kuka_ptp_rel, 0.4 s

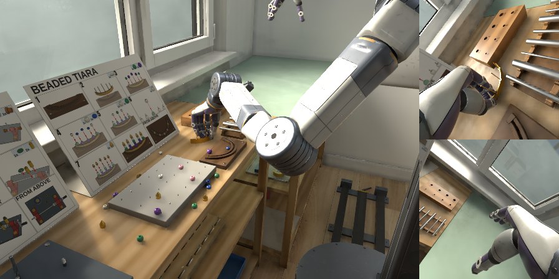R joints 118 77 -92 134 -99 84 -123, 431 -281 356, 0 0 -100, 100 0 0, 96, tips 15 -12 123, 21 106 124, 4 106 125, -13 107 122, -28 104 102. L joints 31 31 -47 100 32 -64 19, 553 104 22, 0 0 -100, -88 48 0, 1, tips 16 -39 125, 21 -56 126, 4 -53 124, -13 -51 122, -27 -52 110. Torso joints 705. Base. Camera 113 969 475, 41 -80 -44, -89 -45 -1

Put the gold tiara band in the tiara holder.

R: PTP_REL {A1 0.08, A2 -0.06, A3 0.06, A4 0.11, A5 0.05, A6 0.11, A7 0.14}
L: PTP_REL {A1 0.41, A2 3.54, A3 2.20, A4 7.47, A5 2.62, A6 -5.19, A7 1.62}
L: GRIP(0.0)
